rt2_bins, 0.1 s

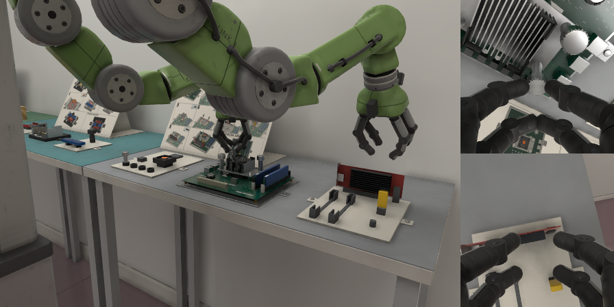R 569 -337 1020, 42 -7 -91, -17 -99 0, 30, tips 18 -23 147, 18 23 147, -18 23 147, -18 -23 147. L 576 70 961, 21 14 -97, -54 84 0, 13, tips 18 14 146, 18 -15 145, -18 -5 142, -18 5 142. Base. Camera -232 -488 1192, 79 56 -25, 58 -82 1

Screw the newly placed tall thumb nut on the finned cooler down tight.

0 128 128 128 128 128 128 195 128 128 128 128 128 128 128 128 128 128 128 128 129 125 128 128 127 83 255 128 129 128 128 127 129 128 127 129 128 129 129 128 128 128
